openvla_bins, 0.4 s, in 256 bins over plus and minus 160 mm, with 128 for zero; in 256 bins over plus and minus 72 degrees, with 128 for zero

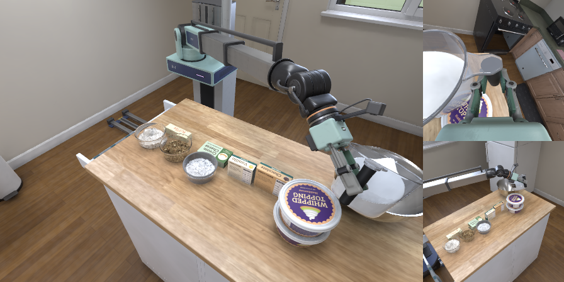R 282 86 459, 29 91 -29, -73 1 -68, 26. Camera 655, -1 -75 -67

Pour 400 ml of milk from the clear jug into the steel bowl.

130 123 126 125 125 131 1
